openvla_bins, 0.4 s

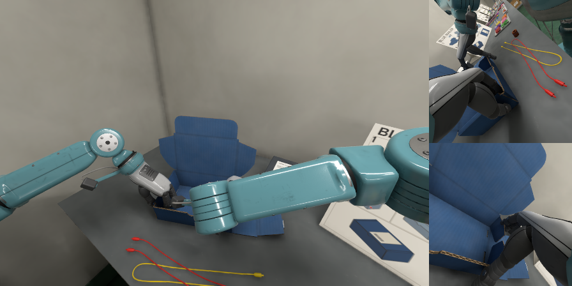R 52 171 470, 10 73 67, 46 -63 62, 96, tips 21 -31 113, 26 111 122, 4 105 126. L -150 179 485, 1 82 57, -98 -10 17, 13, tips 15 -28 124, 20 -56 125, 5 -57 125. Base. Head 8 31. Camera 1244, 0 -85 -52

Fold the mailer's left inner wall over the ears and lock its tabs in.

128 128 128 128 128 128 255 121 129 128 128 128 128 129 128 127 128 134 132 128 128 128 1 131 106 118 127 143 121 128 136 124 128 128 128 128 128
